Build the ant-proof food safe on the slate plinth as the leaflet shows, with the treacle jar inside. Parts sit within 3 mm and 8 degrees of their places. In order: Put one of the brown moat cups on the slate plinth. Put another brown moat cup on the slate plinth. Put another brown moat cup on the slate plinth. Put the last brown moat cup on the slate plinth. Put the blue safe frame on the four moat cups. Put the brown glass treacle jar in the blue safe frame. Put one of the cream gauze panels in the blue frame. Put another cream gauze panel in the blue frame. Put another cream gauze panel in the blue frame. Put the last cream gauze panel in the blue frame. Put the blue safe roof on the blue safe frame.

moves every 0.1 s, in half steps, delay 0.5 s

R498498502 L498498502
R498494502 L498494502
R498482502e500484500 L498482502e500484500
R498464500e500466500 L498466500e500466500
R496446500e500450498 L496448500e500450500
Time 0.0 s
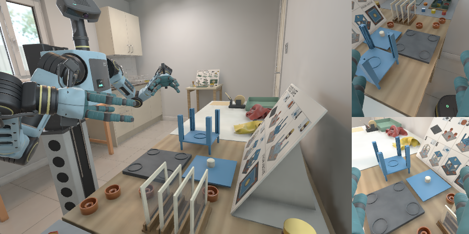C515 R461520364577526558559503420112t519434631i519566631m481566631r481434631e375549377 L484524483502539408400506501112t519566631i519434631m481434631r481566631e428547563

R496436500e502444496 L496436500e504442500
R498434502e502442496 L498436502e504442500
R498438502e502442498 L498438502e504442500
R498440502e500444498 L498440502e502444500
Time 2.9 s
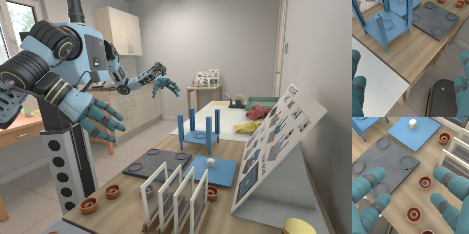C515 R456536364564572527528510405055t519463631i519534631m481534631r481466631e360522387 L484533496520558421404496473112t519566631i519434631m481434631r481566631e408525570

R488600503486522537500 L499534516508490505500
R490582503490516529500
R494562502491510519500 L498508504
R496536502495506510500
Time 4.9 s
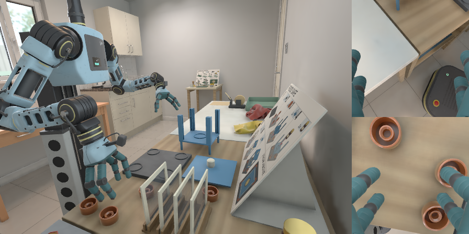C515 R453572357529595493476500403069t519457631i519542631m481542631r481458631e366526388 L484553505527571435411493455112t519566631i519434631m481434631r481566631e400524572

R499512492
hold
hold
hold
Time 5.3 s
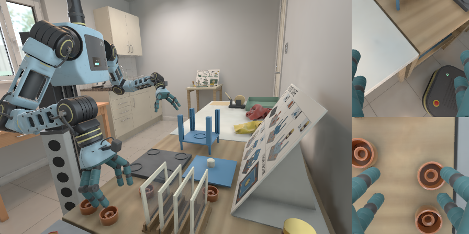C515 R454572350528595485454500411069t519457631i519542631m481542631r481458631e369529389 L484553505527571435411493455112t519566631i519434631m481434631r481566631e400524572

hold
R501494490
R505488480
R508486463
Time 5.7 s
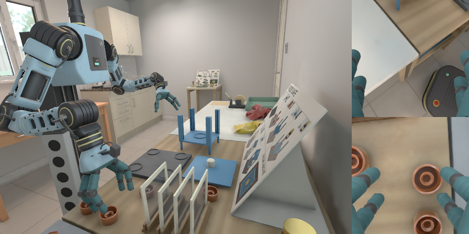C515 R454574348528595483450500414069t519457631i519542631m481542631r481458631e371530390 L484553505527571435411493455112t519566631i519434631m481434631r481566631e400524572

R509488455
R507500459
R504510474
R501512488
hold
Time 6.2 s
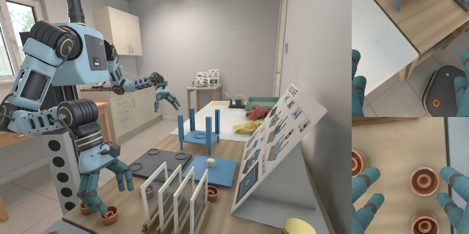C515 R455573346528595483450500414069t519457631i519542631m481542631r481458631e371530389 L484553505527571435411493455112t519566631i519434631m481434631r481566631e400524572

hold
R498500500
hold
hold
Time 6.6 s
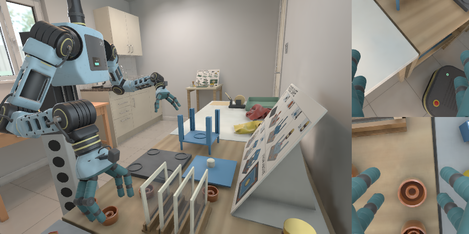C515 R456573340528595484450500414069t519457631i519542631m481542631r481458631e374530386 L484553505527571435411493455112t519566631i519434631m481434631r481566631e400524572

hold
hold
R498498500
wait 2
R498516500t500512500i500488500m500488500r500512500
R498530500502502500500
R498534500t500512500i500488500m500488500r500512500
R498524500t500512500i500488500m500488500r500512500
R498514500t500511500i500488500m500488500r500512500
Rt500503499i500495499m500495499r500506499
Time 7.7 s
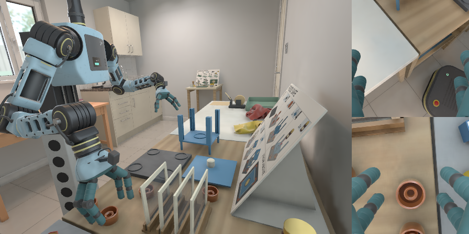C515 R456574340528595483450500414069t519457631i519542631m481542631r481458631e374530386 L484553505527571435411493455112t519566631i519434631m481434631r481566631e400524572

Rt500502498i500493497m500491497r500510497
Rt500503498i500492497m500486496r500514496
hold
Rm500487497
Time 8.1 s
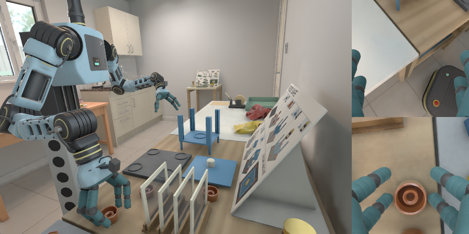C515 R456579340528595484449500414041t519472631i519529631m481529631r481471631e375530387 L484553505527571435411493455112t519566631i519434631m481434631r481566631e400524572

hold
hold
hold
hold
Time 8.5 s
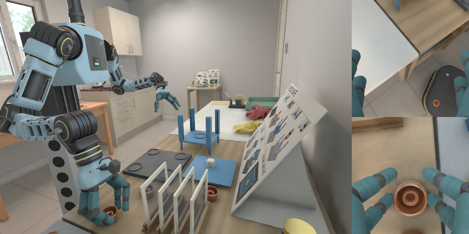C515 R456579340528595484449500414025t519478630i519520629m481528631r481473631e375531387 L484553505527571435411493455112t519566631i519434631m481434631r481566631e400524572

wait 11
R500488504500498500500
R505474510
R520458527500492498500e503496490
R537452548500488498500e511498487
R559456574500480500500
R574464593500476500500
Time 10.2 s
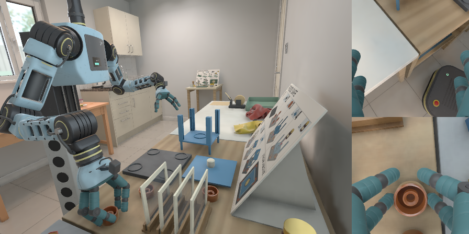C515 R456579340528595484449500414019t519480629i519515628m481528631r481473631e375531387 L484553505527571435411493455112t519566631i519434631m481434631r481566631e400524572

R585476605500474500500
R589484611500472500500
R589490613500472500500
R587496611502472500500
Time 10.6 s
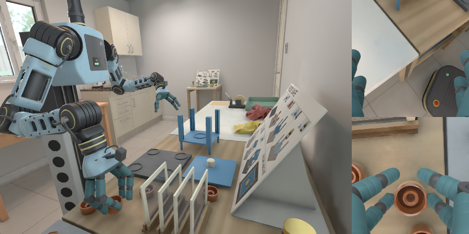C515 R460573345529594485453500412019t519481629i519515628m481528631r481473631e375530386 L484553505527571435411493455112t519566631i519434631m481434631r481566631e400524572

R579504601502474498500e566512502
R568510588502476498500
R548516563
R529518538502490498500
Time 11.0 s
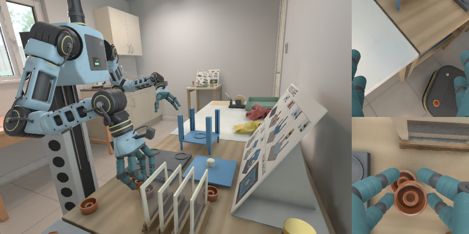C515 R474569361530595489466500406019t519481629i519515628m481528631r481473631e383532385 L484553505527571435411493455112t519566631i519434631m481434631r481566631e400524572

R513514519
hold
R500502502500498500500
hold
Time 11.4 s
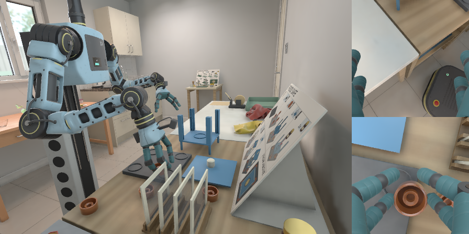C515 R487570378532595493480500402019t519481629i519515628m481528631r481473631e394535385 L484553505527571435411493455112t519566631i519434631m481434631r481566631e400524572

R498500500
hold
hold
hold
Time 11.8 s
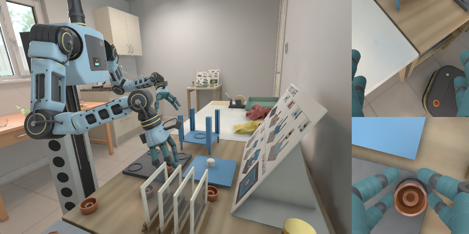C515 R490572381532595495483501402019t519481629i519515628m481528631r481473631e397535386 L484553505527571435411493455112t519566631i519434631m481434631r481566631e399524572

hold
R498504500
R498510498
R498516498
R498516498
R498512500
hold
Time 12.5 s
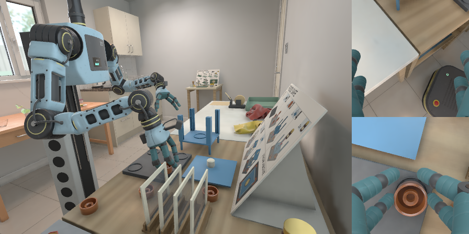C515 R490573381532595495483500401019t519481629i519515628m481528631r481473631e397535386 L484553505527571435411493455112t519566631i519434631m481434631r481566631e399524572

hold
hold
hold
hold
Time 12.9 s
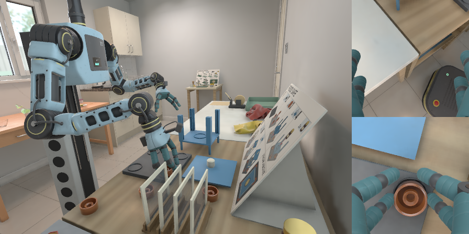C515 R490575381532595495483500401019t519481629i519515628m481528631r481473631e397535386 L484553505527571435411493455112t519566631i519434631m481434631r481566631e399524572

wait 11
R500498500t500498501i500503501m500490498r500510498
Rt500489502i500513503m500501500r500499500
Rt500480502i500524503m500512500r500488500
R498496500t500480501i500524502m500515500r500485500
R498484500i500517500m500514500r500486500
R498468498m500507500r500492500
R496444494r500497500
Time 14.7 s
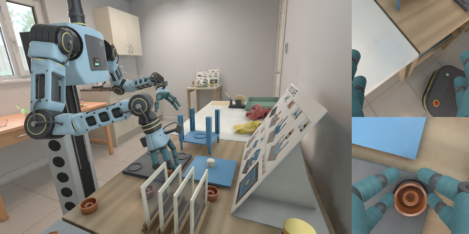C515 R490575381532595495483500401021t519479630i519517629m481528631r481473631e397535387 L484553505527571435411493455112t519566631i519434631m481434631r481566631e399524572

R491422489500502500500
R483408477500504500500
R474406464500506500500
R465422450500508500500e494486472
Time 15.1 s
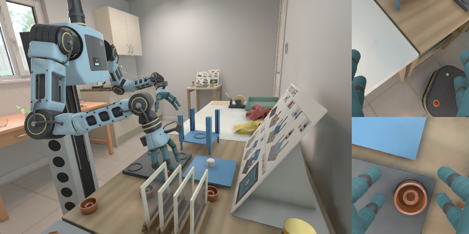C515 R490574381532595495483500401066t519458631i519541631m481542631r481459631e397535386 L484553505527571435411493455112t519566631i519434631m481434631r481566631e399524572

R460444442500508500500
R458476439500508500500
R458506441500508500500
R462542446498508500500
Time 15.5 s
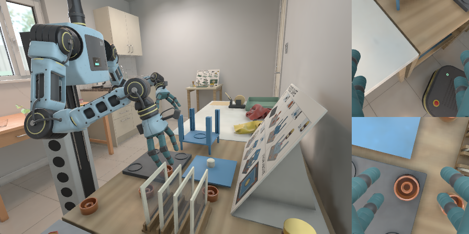C515 R488562379532595494482500402069t519457631i519543631m481543631r481457631e398535385 L484553505527571435411493455112t519566631i519434631m481434631r481566631e399524572

R467568454498508500500
R474586468
R483590477
R489576489500502500500
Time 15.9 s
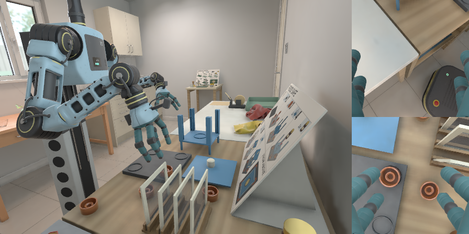C515 R482554369532594493478501402069t519457631i519543631m481543631r481457631e396533381 L484553505527571435411493455112t519566631i519434631m481434631r481566631e399524572

R494556494
R496532500
hold
hold
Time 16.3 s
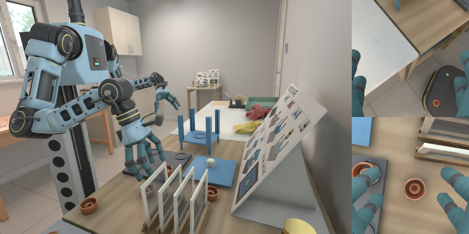C515 R478565362532594492474500403069t519457631i519543631m481543631r481457631e389533383 L484553505527571435411493455112t519566631i519434631m481434631r481566631e399524572

R496500500
hold
hold
R498516498t500512500i500488500m500489500r500511500
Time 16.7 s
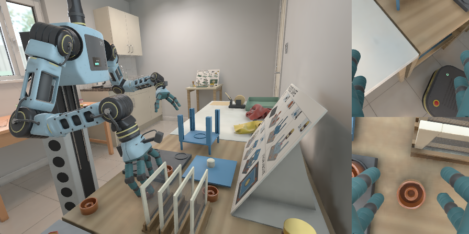C515 R477574361532594492474501404069t519457631i519543631m481543631r481457631e386533385 L484553505527571435411493455112t519566631i519434631m481434631r481566631e400524572

R498532498
R498534498498500502500t500511500i500488500m500489500r500511500
R498524500t500512500i500488500m500488500r500512500
R498514500t500511500i500488500m500488500r500512500
Rt500506500i500495500m500493500r500506500
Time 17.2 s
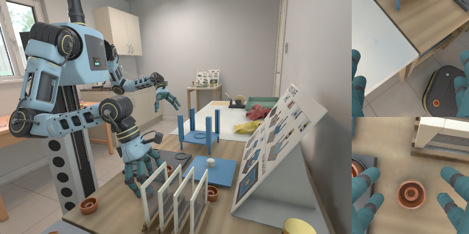C515 R477574361532594492473500404069t519458631i519543631m481543631r481457631e386533385 L484553505527571435411493455112t519566631i519434631m481434631r481566631e400524572

R498502500t500504500i500495500m500500499r500500499
Rt500503499i500496499m500493498r500507498
Rt500506498i500492498m500488497r500512497
Rt500507497i500489496m500484496r500517496
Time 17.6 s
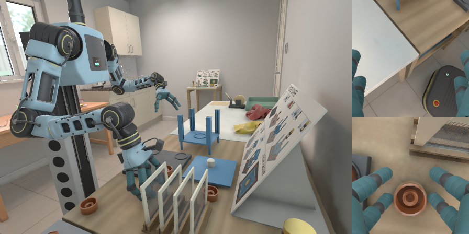C515 R477579361531595491473500404037t519474631i519528631m481529632r481471632e386534386 L484553505527571435411493455112t519566631i519434631m481434631r481566631e400524572

Rm500484496r500516496
hold
hold
R496490502
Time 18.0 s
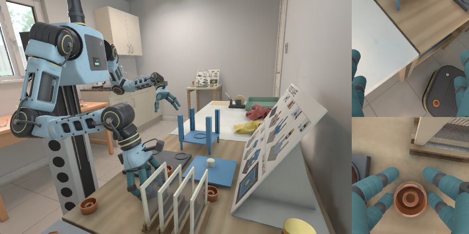C515 R477580361531595491473499404024t519480631i519521631m481528631r481472631e386534386 L484553505527571435411493455112t519566631i519434631m481434631r481566631e400524572

R495480508e492496495
R486470527500498498500
R475466550500496500500
R463466579500492500500
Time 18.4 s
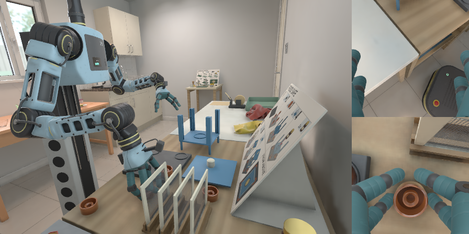C515 R477580361531595491473499404009t519486628i519512627m481528631r481473631e386534386 L484553505527571435411493455112t519566631i519434631m481434631r481566631e400524572

R454468599500490500500
R447474614502490500500
R445480616502490500500e440490538
R451488605502492500500e446488534
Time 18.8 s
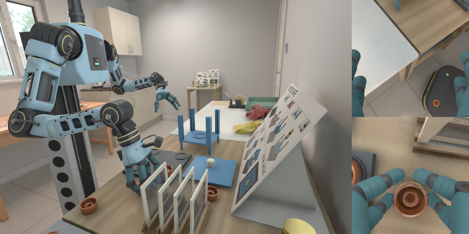C515 R475577363531595491474499403008t519486628i519511627m481528631r481473631e385533386 L484553505527571435411493455112t519566631i519434631m481434631r481566631e399524572

R458496589502492500500
R470506562
R480514537
R489514519
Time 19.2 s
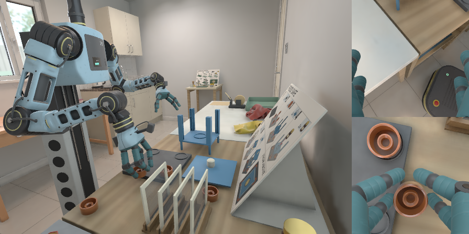C515 R468572379532594492479499402008t519486628i519511627m481528631r481473631e377533391 L484553505527571435411493455112t519566631i519434631m481434631r481566631e399524572

R495508508500498500500
hold
R498500500
hold
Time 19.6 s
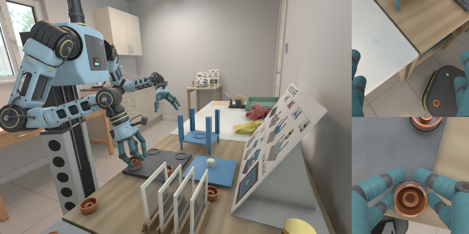C515 R462571393532594494483499402008t519486628i519511627m481528631r481473631e369531396 L484553505527571435411493455112t519566631i519434631m481434631r481566631e400524572

hold
hold
R500506498
R500514498
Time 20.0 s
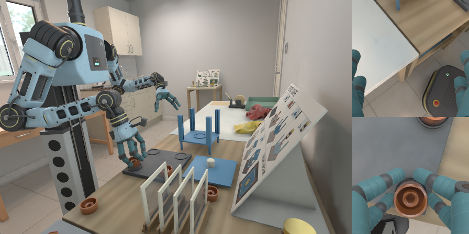C515 R461573394532594494483499401008t519486628i519511627m481528631r481473631e367530397 L484553505527571435411493455112t519566631i519434631m481434631r481566631e400524572

R500518498
R500518500
R498512500
R498508500
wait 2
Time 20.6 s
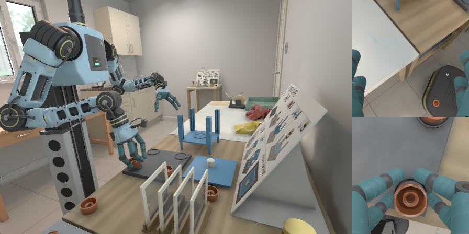C515 R461574394532595494484499401008t519486628i519511627m481528631r481473631e368530397 L484553505527571435411493455112t519566631i519434631m481434631r481566631e400524572

R498500500i500501500
R498498500t500493502i500508502m500492498r500508498
Rt500480503i500521504m500505500r500495500
R500496498t500473503i500529504m500514500r500485500
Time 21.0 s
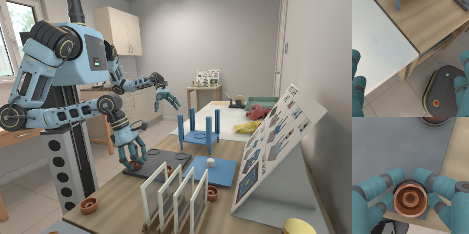C515 R461576394532594494484499401008t519486628i519511627m481528631r481473631e367530398 L484553505527571435411493455112t519566631i519434631m481434631r481566631e400524572

R498486496500502500500t500478501i500525502m500515500r500484500
R497472488500504500500i500515500
R494462464500512500500r500495500
R488456435500522500500m500502500
R480458403500532500500e497496490
R469466384500540500500e495494490
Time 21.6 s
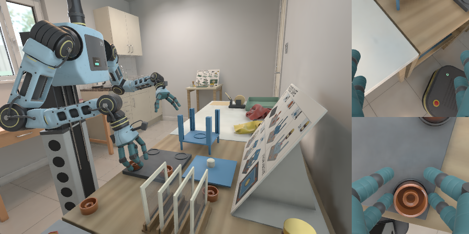C515 R461576394532595494484500401043t519469632i519528631m481532631r481468631e367530398 L484553505527571435411493455112t519566631i519434631m481434631r481566631e400524572

R458476374500546500500e490492497
R446488373500550500500e486494503
R434498376500550500500e483492511
R426510382498550500500e479492515
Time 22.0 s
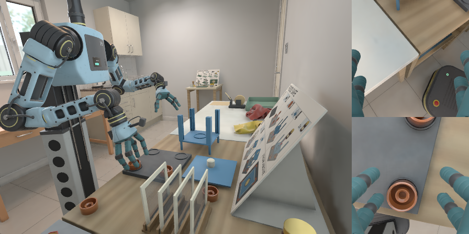C515 R461571389532595493478500402069t519457631i519542631m481543631r481457631e368530397 L484553505527571435411493455112t519566631i519434631m481434631r481566631e400524572

R423522397498546500500
R429534416498540502500
R446540443498528502500
R466540466
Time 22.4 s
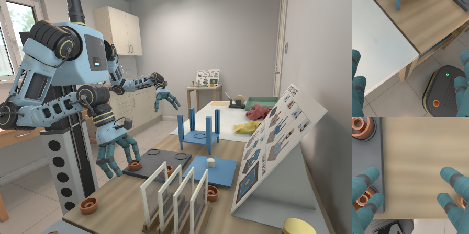C515 R455566370529595486456501410070t519457631i519543631m481543631r481457631e366529397 L484553505527571435411493455112t519566631i519434631m481434631r481566631e400524572

R481528485498508500500
hold
hold
hold
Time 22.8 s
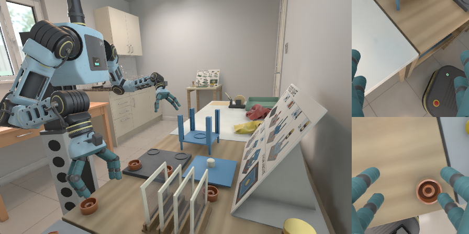C515 R443569352525595479434501425070t519457631i519543631m481543631r481457631e363528399 L484553505527571435411493455112t519566631i519434631m481434631r481566631e400524572

hold
R500518500t500511500i500488500m500489500r500511500
R500534500
R500536500t500511500i500488500m500489500r500511500
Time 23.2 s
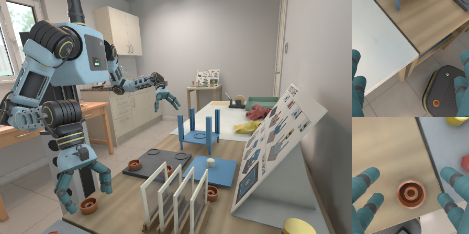C515 R439574348523595477429500430070t519457631i519543631m481543631r481457631e362528401 L484553505527571435411493455112t519566631i519434631m481434631r481566631e400524572

R500526500t500512500i500488500m500488500r500512500
Rt500512500i500488500m500488500r500512500
Rt500502499i500497499m500497499r500503499
R498502500t500502499i500495499m500493498r500507498
